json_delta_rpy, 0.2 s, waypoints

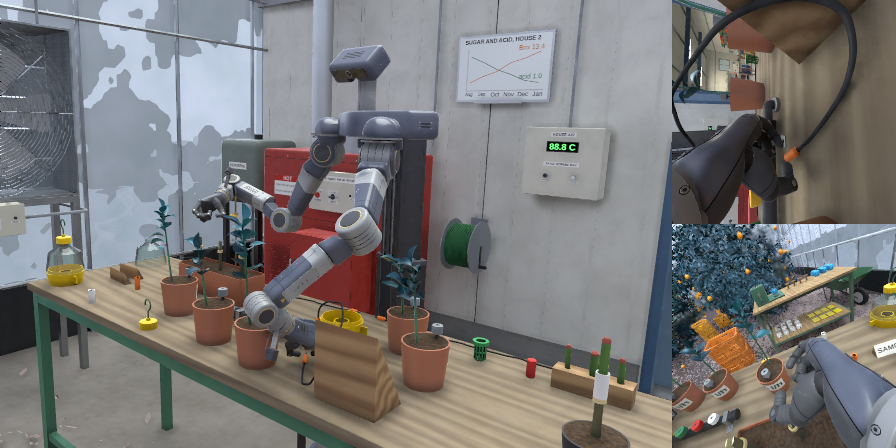R 471 -363 283, 0 84 -54, 100 0 0, 22, tips 16 21 106, 16 73 108, 6 43 74, -10 40 66, -21 39 60. L 327 311 19, -18 -60 -78, 96 -28 0, 13, tips 17 -27 107, 17 -67 108, 6 -44 74, -10 -41 66, -21 -39 60. Base. Camera 766 1619 624, -36 -92 -18, -93 36 3

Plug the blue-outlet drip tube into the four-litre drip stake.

{"right": {"thumb": {"thumb_x": 0.1, "thumb_y": -0.1, "thumb_z": 0.7}, "index": {"index_x": -0.2, "index_y": 0.0, "index_z": -0.1}, "middle": {"middle_x": 0.0, "middle_y": 0.1, "middle_z": -0.3}, "ring": {"ring_x": -0.1, "ring_y": -0.1, "ring_z": -0.1}, "little": {"little_x": 0.5, "little_y": -0.2, "little_z": -0.6}}, "left": {"position": {"x": 1.0, "y": -1.9, "z": -15.7}, "rotation": {"roll": 0.5, "pitch": 0.0, "yaw": 0.5}, "thumb": {"thumb_x": 0.0, "thumb_y": -0.1, "thumb_z": 0.0}, "index": {"index_x": 0.0, "index_y": 0.2, "index_z": 0.0}, "middle": {"middle_x": 0.0, "middle_y": -0.1, "middle_z": 0.2}, "little": {"little_x": 0.2, "little_y": 0.0, "little_z": 0.1}}, "base": {"forward": -0.1, "left": 0.1, "turn_left": 0.0}}
